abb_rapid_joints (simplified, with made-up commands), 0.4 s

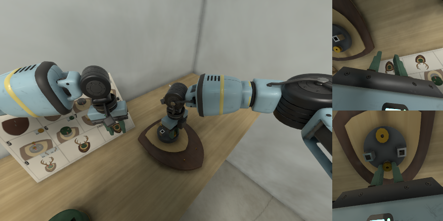R joints 117 15 -106 87 -84 76 24, 506 -37 928, 0 0 -100, 73 -68 0, 24. L joints 118 43 -94 110 95 -89 -100, 464 187 1003, 0 0 -100, -24 97 -1, 34. Torso joints 447. Base. Head 0 42. Camera 174 0 1368, 74 0 -67, 0 -100 0
T_ROB_R: MoveAbsJ [117.4,14.7,-106.0,87.0,-83.8,75.8,24.0], v10, fine, tool0;
T_ROB_R: g_MoveTo 23.7;
T_ROB_L: MoveAbsJ [118.4,43.1,-93.6,109.7,94.8,-88.9,-99.8], v10, fine, tool0;
T_ROB_L: g_MoveTo 33.5;
Set_torso [447.5];
Set_base [0.0,0.0,0.0];
Set_head [-0.1,42.0];

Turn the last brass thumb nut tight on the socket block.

T_ROB_R: MoveAbsJ [118.9,13.5,-108.3,86.7,-82.0,74.1,76.6], v30, fine, tool0;
T_ROB_R: g_MoveTo 18.9;
Set_base [-0.1,0.0,0.0];
